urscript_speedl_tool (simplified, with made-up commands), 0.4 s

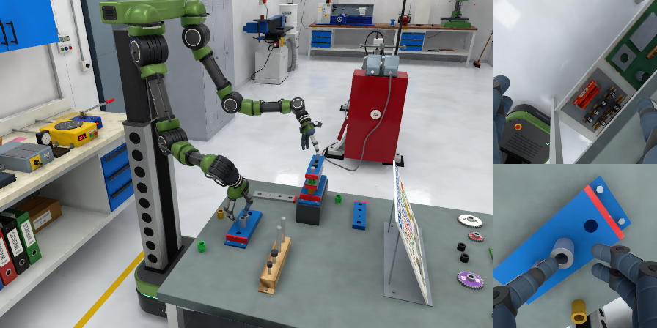R -37 811 1234, 1 100 -1, -79 0 -61, 34, tips 0 -26 145, 12 25 147, -12 25 147. L 327 780 1787, 21 97 -10, 30 -17 -94, 126, tips 0 75 145, 12 -74 147, -12 -74 147. Base. Camera 1760, -1 43 90, 100 1 0

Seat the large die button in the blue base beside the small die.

right: speedl(in_tool([-0.002, 0.016, 0.042, -0.01, -0.01, 0.00]), a=5)
right: rq_move(186)
right: set_thumb([0.000, 0.000, 0.000])
right: set_index([0.000, 0.000, 0.000])
right: set_middle([0.000, 0.000, 0.000])
left: speedl(in_tool([0.000, 0.000, 0.000, 0.00, 0.00, 0.00]), a=5)
left: rq_move(0)
left: set_thumb([0.000, 0.000, 0.000])
left: set_index([0.000, 0.000, 0.000])
left: set_middle([0.000, 0.000, 0.000])
set_base([0.000, 0.000, 0.000])
